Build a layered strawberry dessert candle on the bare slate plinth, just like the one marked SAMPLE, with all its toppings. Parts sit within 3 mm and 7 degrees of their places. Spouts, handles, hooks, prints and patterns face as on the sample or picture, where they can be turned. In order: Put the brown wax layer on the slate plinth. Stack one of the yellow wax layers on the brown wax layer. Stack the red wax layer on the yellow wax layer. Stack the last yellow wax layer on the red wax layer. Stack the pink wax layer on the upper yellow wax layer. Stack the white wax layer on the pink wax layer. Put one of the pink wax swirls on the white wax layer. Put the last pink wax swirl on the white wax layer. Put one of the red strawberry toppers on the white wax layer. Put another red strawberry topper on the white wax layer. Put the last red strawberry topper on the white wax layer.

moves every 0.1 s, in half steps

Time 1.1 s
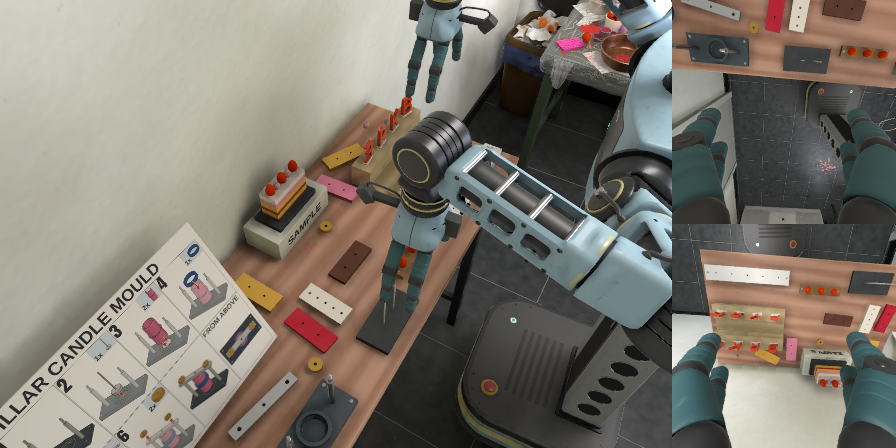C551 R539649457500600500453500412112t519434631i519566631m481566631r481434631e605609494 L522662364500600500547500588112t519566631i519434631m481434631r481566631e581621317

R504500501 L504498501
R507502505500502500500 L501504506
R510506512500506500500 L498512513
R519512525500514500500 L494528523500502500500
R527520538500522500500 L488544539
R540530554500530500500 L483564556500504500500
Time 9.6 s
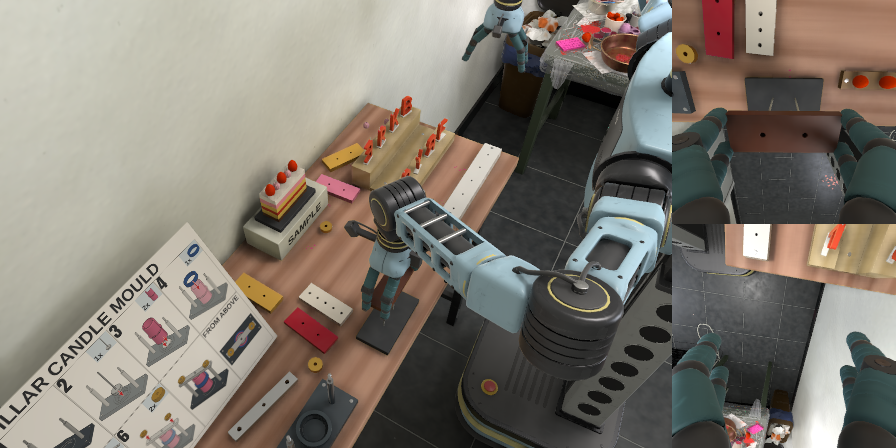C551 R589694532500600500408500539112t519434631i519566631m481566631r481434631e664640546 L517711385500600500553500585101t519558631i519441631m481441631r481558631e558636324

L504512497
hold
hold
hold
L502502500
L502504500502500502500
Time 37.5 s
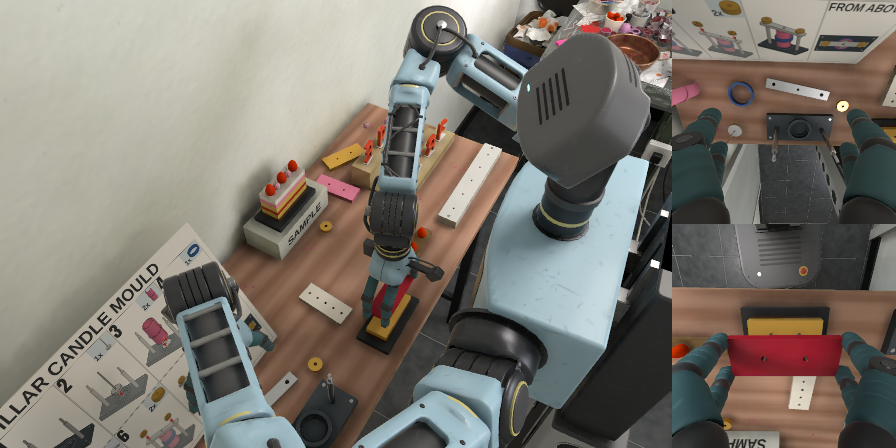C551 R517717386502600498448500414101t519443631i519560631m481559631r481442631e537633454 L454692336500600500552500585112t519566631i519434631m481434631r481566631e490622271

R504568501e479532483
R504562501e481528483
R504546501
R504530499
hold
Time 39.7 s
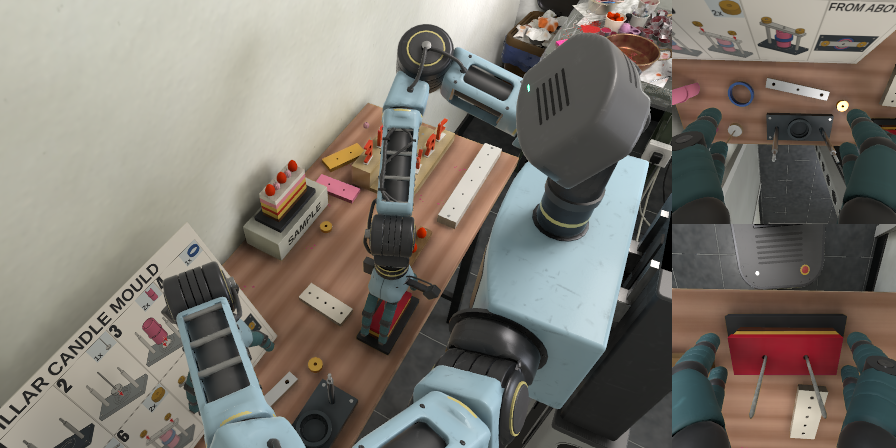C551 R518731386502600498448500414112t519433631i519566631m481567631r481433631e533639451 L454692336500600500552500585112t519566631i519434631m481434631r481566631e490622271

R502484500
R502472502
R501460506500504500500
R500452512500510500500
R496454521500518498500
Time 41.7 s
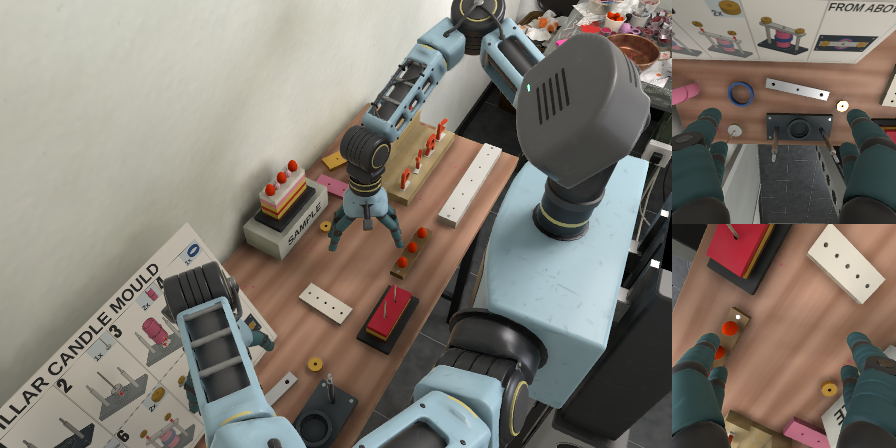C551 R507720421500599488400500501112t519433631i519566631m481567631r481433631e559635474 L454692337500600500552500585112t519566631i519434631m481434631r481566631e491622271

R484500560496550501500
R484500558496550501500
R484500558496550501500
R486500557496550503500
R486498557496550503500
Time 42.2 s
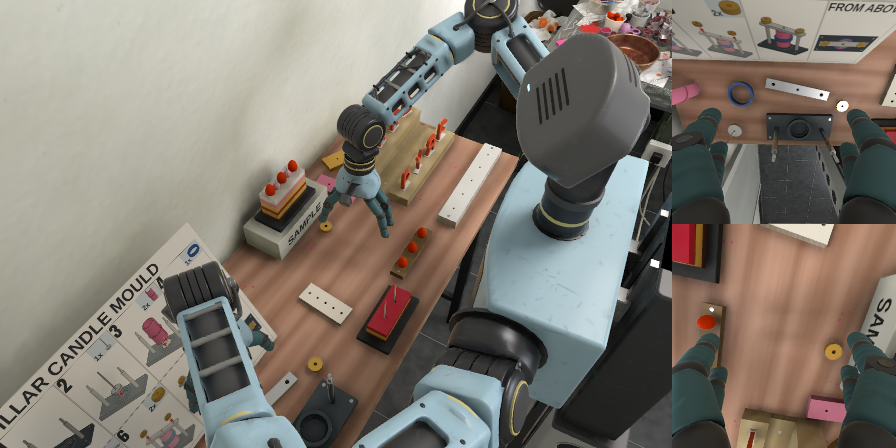C551 R503720433494599486407500537112t519433631i519566631m481567631r481433631e566637478 L454692337500600500552500585112t519566631i519434631m481434631r481566631e491622271

R486498557496548503500
R484498558496548503500e525524514
R484500558496550503500e527520514
R486500557498550502500
R488500557498550502500
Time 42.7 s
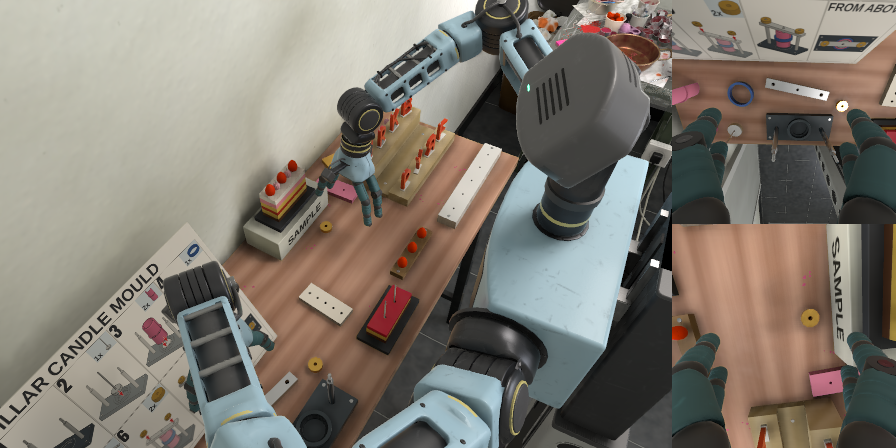C551 R499720444488598486424500565112t519433631i519566631m481567631r481433631e572640481 L454692337500600500552500585112t519566631i519434631m481434631r481566631e491622271

R489500557499550504500
R492500558499550504500e526516510
R496500560499550504500e528522511
R500498559499550504500
R500498561499550504500
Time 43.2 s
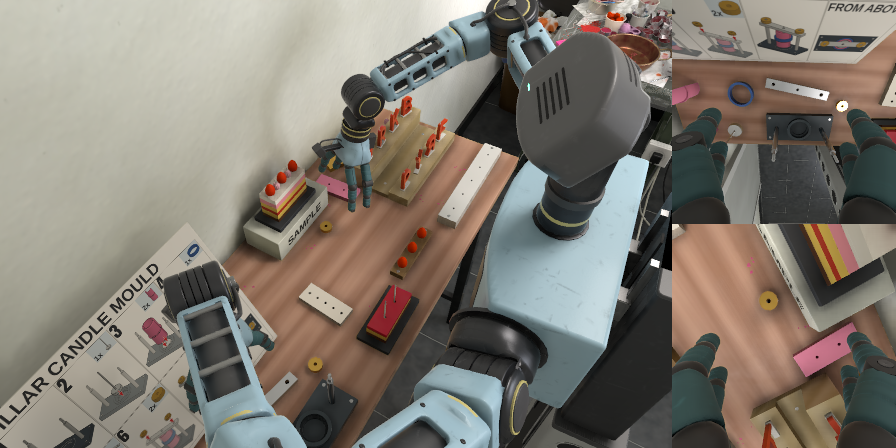C551 R497720458481598490456500590112t519433631i519566631m481567631r481433631e578643483 L454692337500600500552500585112t519566631i519434631m481434631r481566631e491622271

R502500560499548504500
R502500559499550504500
R502498559501550506500
R502498559501550506500
R502498559501548506500
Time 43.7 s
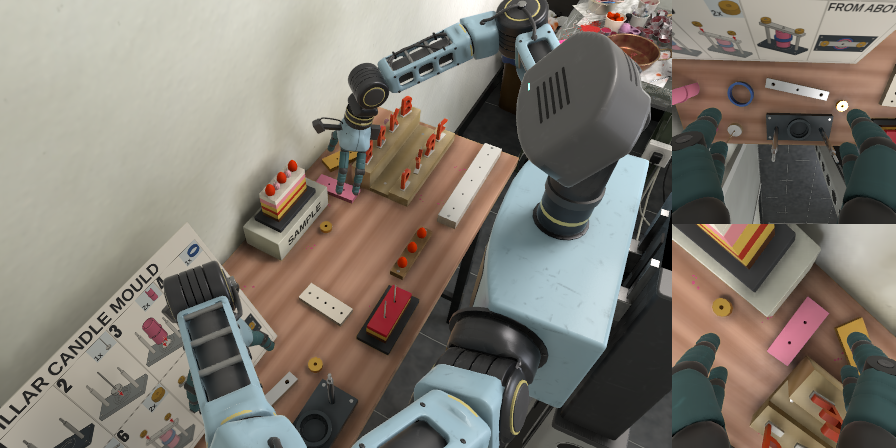C551 R497720469476597497487500599112t519433631i519566631m481567631r481433631e583645484 L454692337500600500552500585112t519566631i519434631m481434631r481566631e490622271

R504500558501548504500
R502500559501550504500
R502498559501550504500
R502498559501550504500
R502498559503550504500
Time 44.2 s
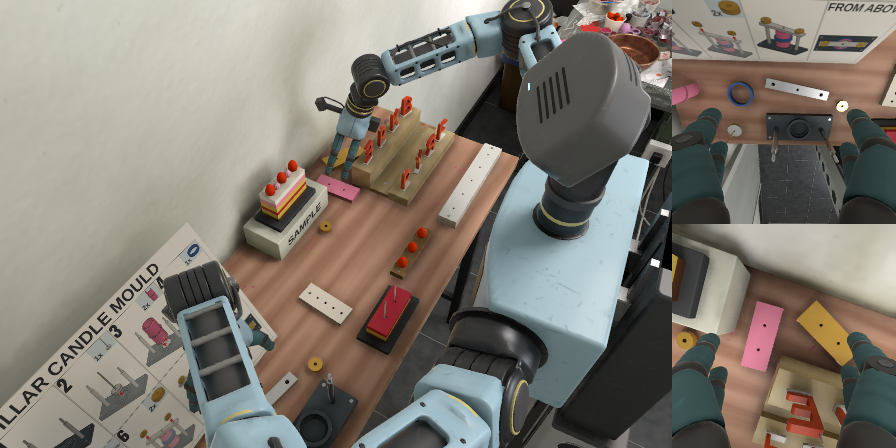C551 R497720483473596507526500596112t519433631i519566631m481567631r481433631e585646484 L454692337500600500552500585112t519566631i519434631m481434631r481566631e490622271

R502500559503550506500
R502498559503550506500
R502498559503550506500
R501502555503550504500
R501506551505550503500
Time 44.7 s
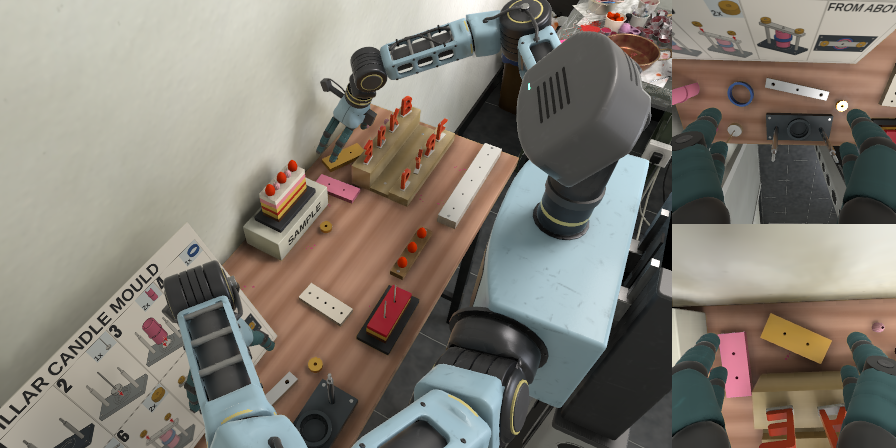C551 R497720496475595518559500580112t519433631i519566631m481567631r481433631e585647484 L454692337500600500552500585112t519566631i519434631m481434631r481566631e490622271

R501514540505548503500
R502522532505544503500e480514499
R501530520504540501500e480520499
R502536510502532502500e480522499
R501532504502522502500e484514499
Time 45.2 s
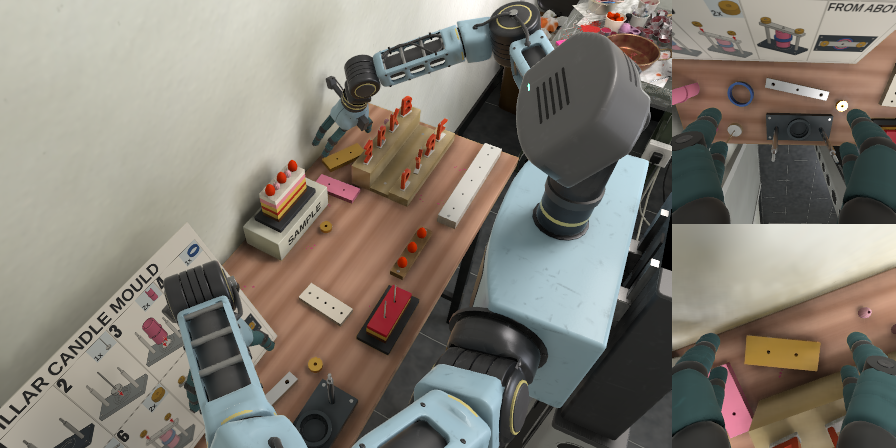C551 R497726502481594527580500559112t519433631i519566631m481567631r481433631e581649484 L454692337500600500552500585112t519566631i519434631m481434631r481566631e491622271

R502526500502514502500e486508498
R502514498
hold
hold
R502500500
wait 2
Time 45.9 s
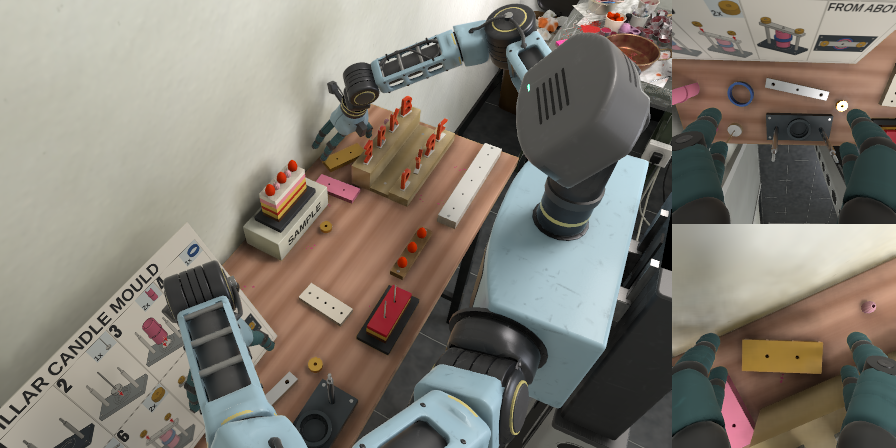C551 R497728502481594529583500556112t519433631i519566631m481567631r481433631e580650484 L454692337500600500552500585112t519566631i519434631m481434631r481566631e491622271

hold
hold
R502498498
R501498496
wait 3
R500504500
R500512500498502500500
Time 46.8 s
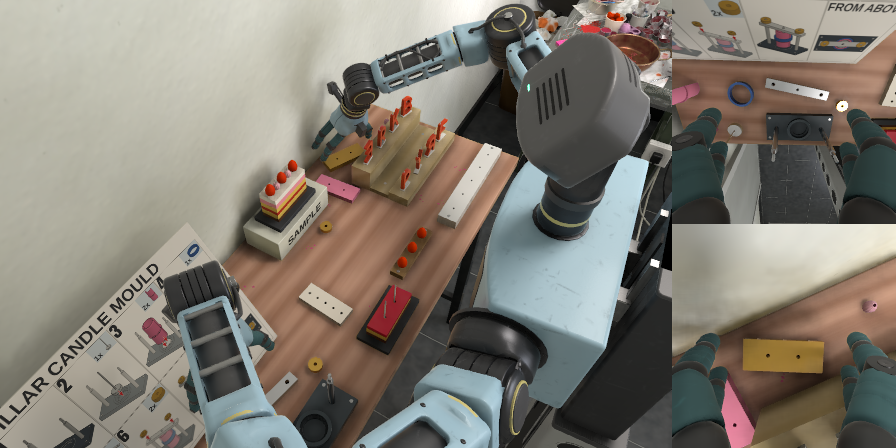C551 R497728502481594529583500556112t519433631i519566631m481567631r481433631e579650484 L454692337500600500552500585112t519566631i519434631m481434631r481566631e491622271

R498522502498502498500
R498530502498502498500
R498536502
R500536500
R502532500
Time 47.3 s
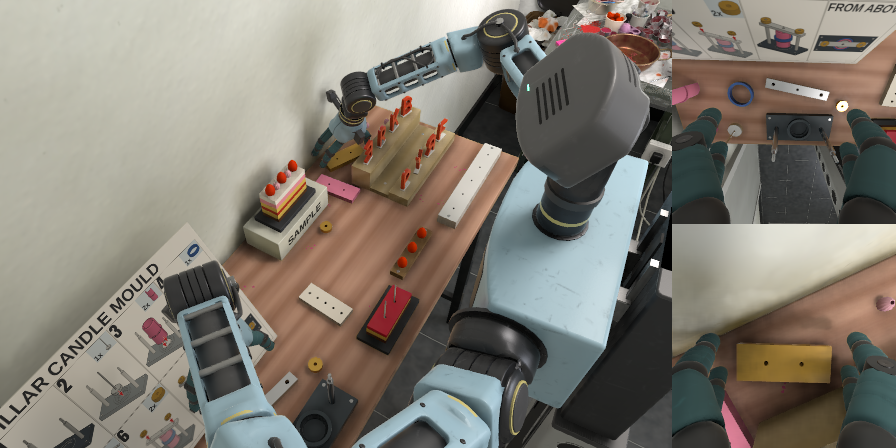C551 R496735502482595527584499555112t519433631i519566631m481567631r481433631e577653483 L454692337500600500552500585112t519566631i519434631m481434631r481566631e491622271

R502526498
R502518498
R502510498
R502504500
hold
hold
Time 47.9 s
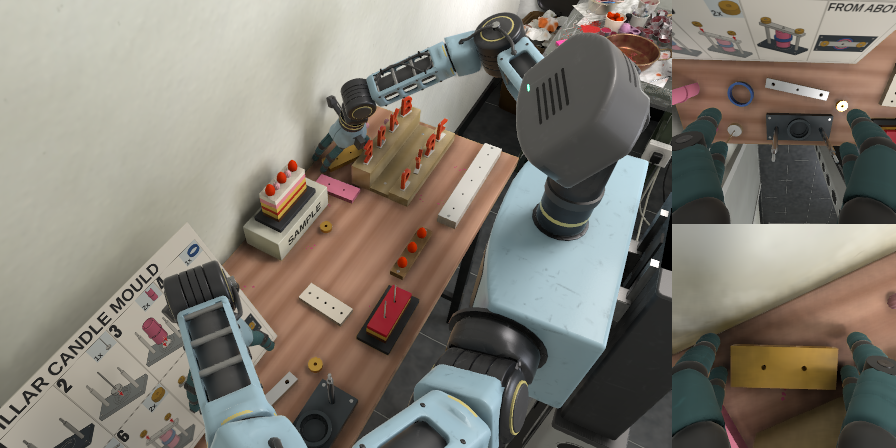C551 R496739502482594528584500555112t519433631i519566631m481567631r481433631e576654483 L454692337500600500552500585112t519566631i519434631m481434631r481566631e491622271

hold
Rt500506501i500494501m500495500r500506501
hold
Rt500505500m500495500
Rt500504500i500496500m500496500r500505500
Rt500504500i500496500m500496500
Rt500504500m500496500r500504500
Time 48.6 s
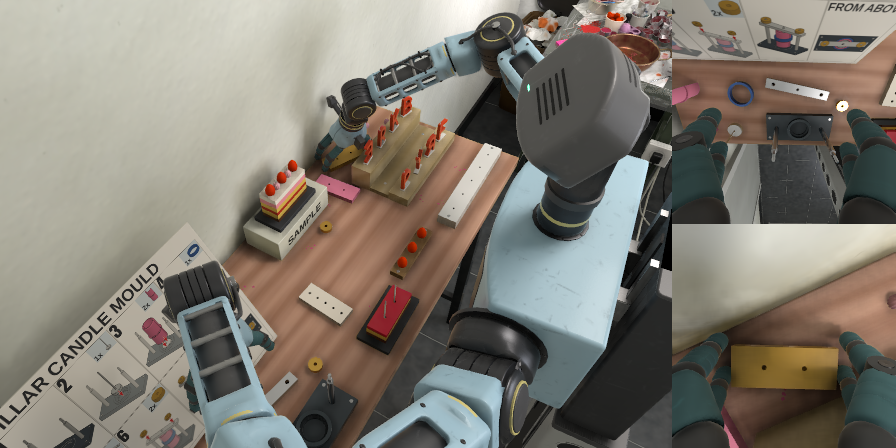C551 R496739502482594528584500555103t519441631i519559632m481561631r481439631e576654483 L454692337500600500552500585112t519566631i519434631m481434631r481566631e491622271

Rt500501500i500499500m500498501r500503501
Rt500505501i500492502m500490503r500511503
Rt500511502i500482503m500480504r500521504
Rt500515502i500476502m500473503r500527503
Ri500480501r500527503
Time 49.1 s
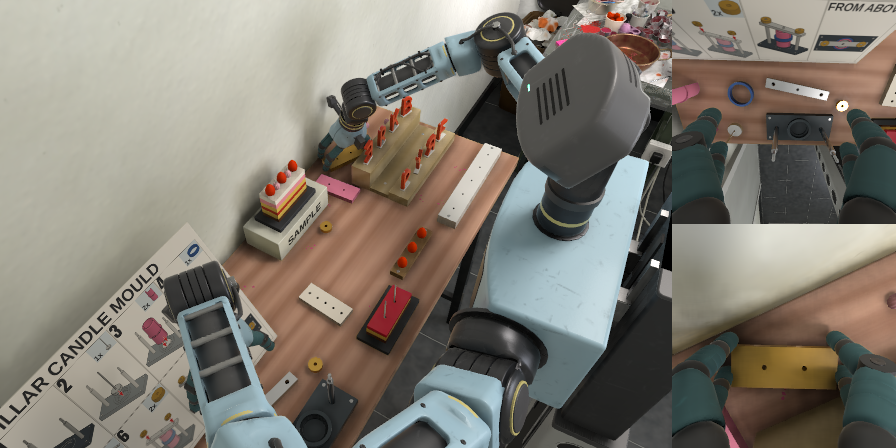C551 R496739502482594528584500555075t519452633i519544634m481559632r481441632e576654483 L454692337500600500552500585112t519566631i519434631m481434631r481566631e491622271

Ri500489500r500526503
Rt500488498i500519497m500497499r500503500
Rr500504499
Rt500488498m500496499
R502494500m500494500r500506500
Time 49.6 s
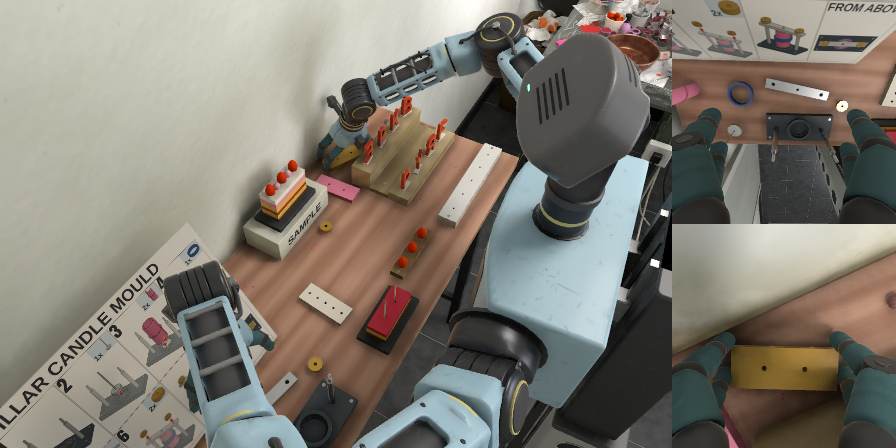C551 R496739502482595527584500555091t519446632i519552632m481560630r481440630e576654483 L454692337500600500552500585112t519566631i519434631m481434631r481566631e491622271

R502482498m500493500
R502466498m500493501r500507501
R502444498m500492501r500508501e508476501
R502420500m500492502
R502398498m500491502r500509502
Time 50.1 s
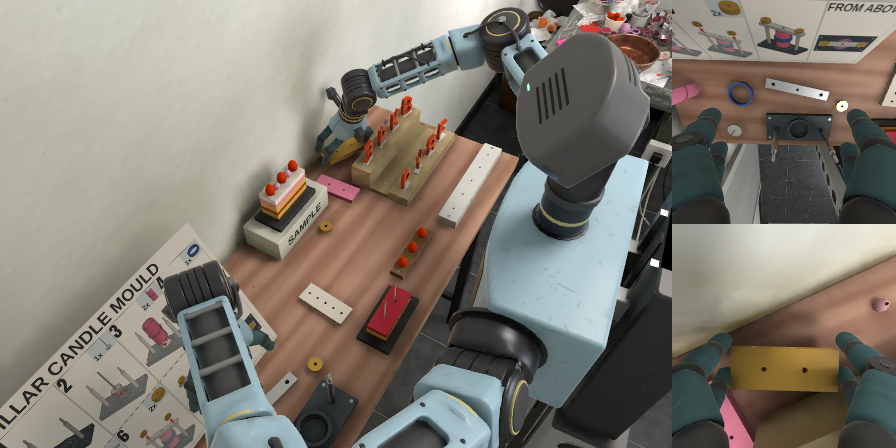C551 R496731502482594528584500555095t519444631i519556631m481559629r481441629e578651484 L454692337500600500552500585112t519566631i519434631m481434631r481566631e491622271

R501384496500498500500
R500388490498492500500m500490503r500510503
R503404481500484498500m500489503r500511503
R503430469500474498500
R503454459500466500500m500488503r500512503e516484499
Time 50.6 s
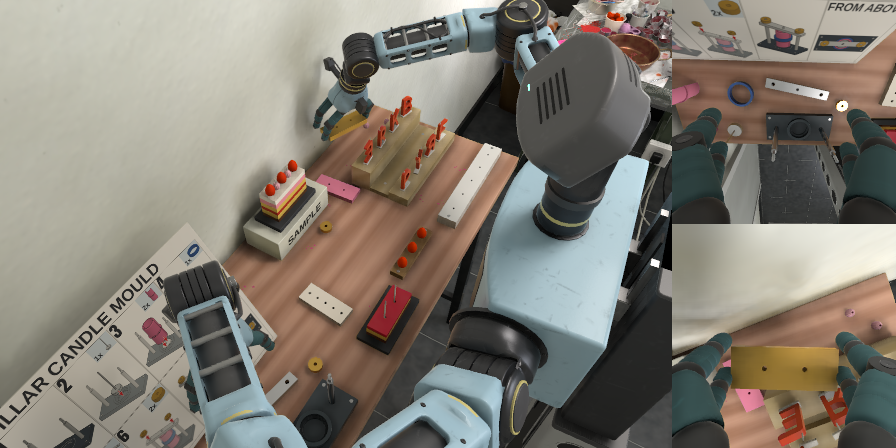C551 R496711500481594526580500560095t519444631i519556631m481559630r481441630e583646484 L454692337500600500552500585112t519566631i519434631m481434631r481566631e491622271

R502476451500458500500m500487503r500513503
R503490447500454500500
R504496442500452500500m500486503r500514503
R504500440498450500500
R504500440498450500500m500485503r500515503
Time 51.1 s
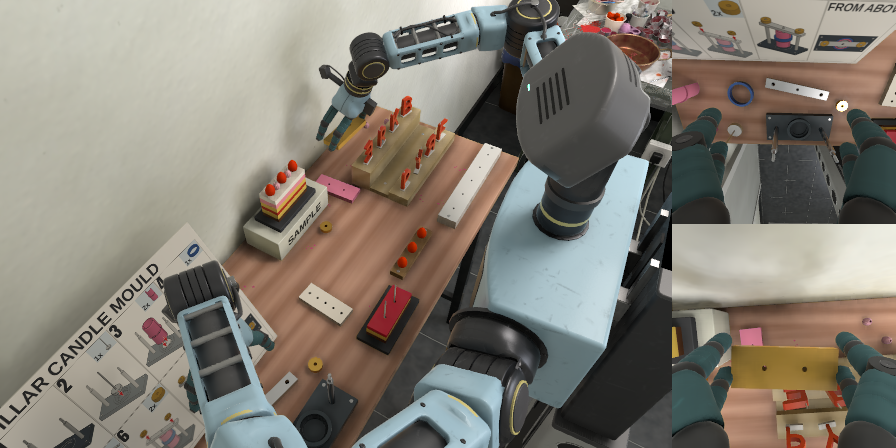C551 R496707488473594519555499583095t519444631i519556631m481559631r481441631e587645484 L454692337500600500552500585112t519566631i519434631m481434631r481566631e491622271

R504500442498450500500m500484503r500515502
R504500442500450500500r500516502
R502498443500450500500m500483502
R502498443500452500500r500517502
R502498443500452500500m500482502
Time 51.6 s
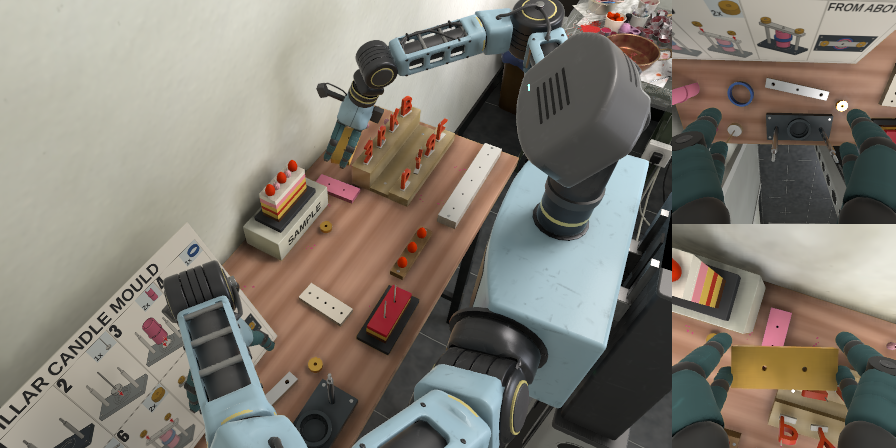C551 R497707476468594508522499598095t519444631i519556631m481559631r481441631e589646484 L454692337500600500552500585112t519566631i519434631m481434631r481566631e491622271

R502500443500450500500m500482502r500518502e496492499
R502500443500450500500m500481502e494494499
R502498443498450500500r500519502
R504498442498450498500m500480502
R504498442498450498500r500520502
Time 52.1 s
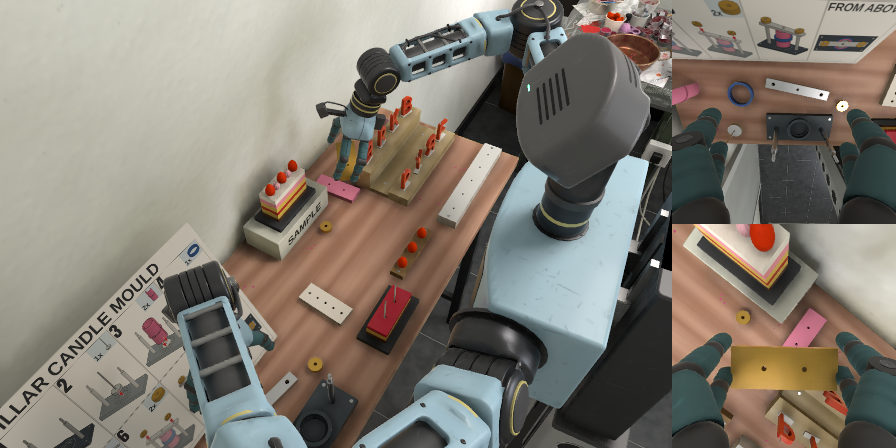C551 R497707465467594497489499599095t519444631i519556631m481559630r481441630e589646484 L454692337500600500552500585112t519566631i519434631m481434631r481566631e491622271

R504500442500450500500m500479502
R504500442500450500500r500521502
R504500442500450500500r500522502
R506500442500452500500m500478503
R509498444498452500500
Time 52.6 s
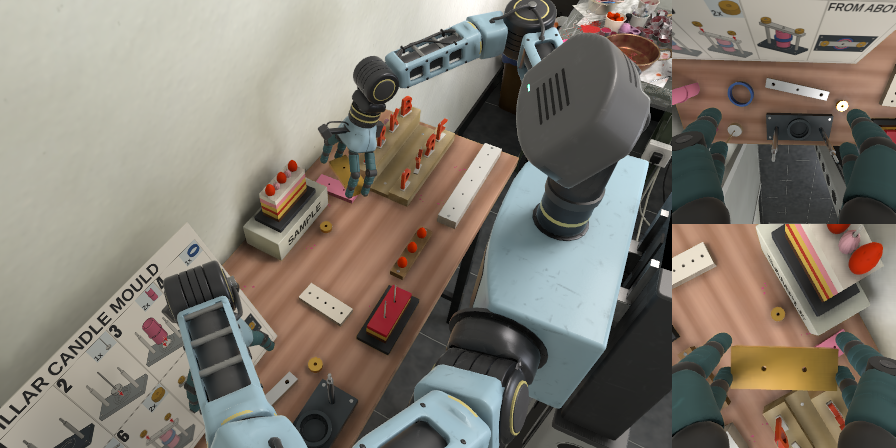C551 R497708452472595485451499587095t519444631i519556631m481558630r481441630e585646484 L454692337500600500552500585112t519566631i519434631m481434631r481566631e491622271

R512498443498450500500r500523503e481492497
R517498444498450500500m500476503
R519500446500450500500r500524503
R519498446500450500500
R519500446500450500500m500475502
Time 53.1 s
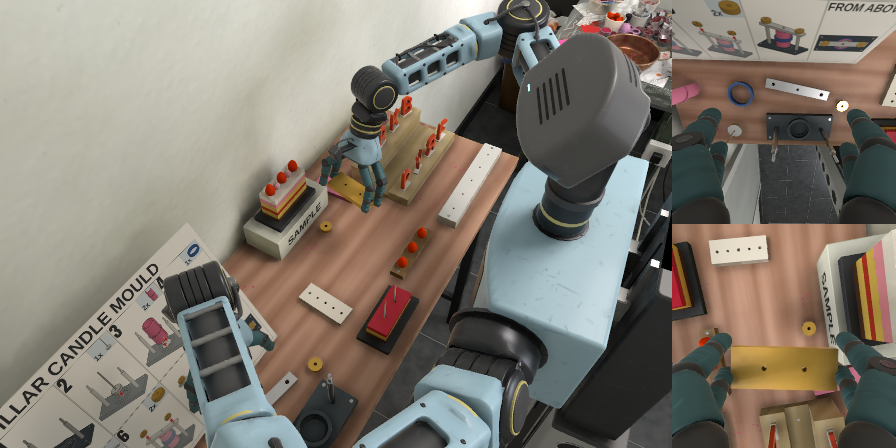C551 R500707441478595476426500567095t519444631i519556631m481558631r481442630e582645483 L454692337500600500552500585112t519566631i519434631m481434631r481566631e491622271

R519500444500450500500r500525503
R519500444500452500500m500474502
R519498446500452500500r500526503
R521498446500450500500m500473502r500527502
R521498446498450500500
